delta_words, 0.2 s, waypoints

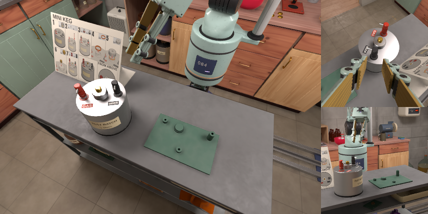R -78 327 448, -53 82 -23, -39 0 92, 39. Camera 671, 1 82 57, 100 -1 0

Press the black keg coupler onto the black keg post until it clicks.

R right 5 up 8 away 2 tipaway 0
